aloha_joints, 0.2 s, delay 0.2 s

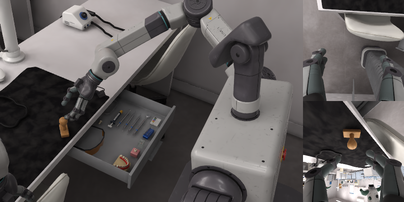R joints -51 146 46 93 -59 23 78, 679 -54 235, 40 48 -78, -77 64 0, 62, tips 0 -40 146, 12 38 147, -12 38 147. L joints 0 103 29 103 -75 101 -71, 475 435 397, 0 0 -100, 0 -100 0, 126, tips 0 75 145, 12 -74 147, -12 -74 147. Torso joints 159. Camera 110 656 1097, 25 -71 -66, -90 -42 11
[0.003, 1.792, 0.500, 1.797, -1.301, 1.762, -1.238, 1.00, 0.000, 0.075, 0.145, 0.012, -0.074, 0.147, -0.012, -0.074, 0.147, -0.891, 2.544, 0.800, 1.617, -1.038, 0.397, 1.358, 0.49, 0.000, -0.040, 0.146, 0.012, 0.038, 0.147, -0.012, 0.038, 0.147, 0.159]

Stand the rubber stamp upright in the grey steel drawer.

[0.002, 1.792, 0.500, 1.797, -1.300, 1.761, -1.238, 1.00, 0.000, 0.075, 0.145, 0.012, -0.074, 0.147, -0.012, -0.074, 0.147, -0.906, 2.544, 0.804, 1.609, -1.045, 0.394, 1.355, 0.41, 0.000, -0.035, 0.146, 0.012, 0.033, 0.147, -0.012, 0.033, 0.147, 0.159]
